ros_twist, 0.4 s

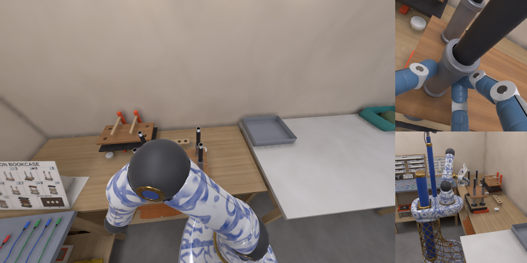R 352 348 1017, 87 -9 -48, -9 -100 2, 15, tips 0 -36 146, 5 1 147, -5 1 146. Base. Head -6 46. Camera 20 143 1608, 70 -7 -72, -10 -100 0

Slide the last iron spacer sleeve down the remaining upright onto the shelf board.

twist: {linear: {x: 0.001, y: -0.001, z: -0.001}, angular: {x: 0.00, y: 0.00, z: 0.00}}
gripper: {position: 0.033}
thumb: {thumb_x: 0.000, thumb_y: -0.091, thumb_z: 0.014}
index: {index_x: 0.057, index_y: 0.033, index_z: 0.038}
middle: {middle_x: -0.055, middle_y: 0.032, middle_z: 0.037}
cmd_vel: {linear: {x: 0.000, y: 0.000}, angular: {z: 0.000}}
head: {pan: 0.00, tilt: 0.00}
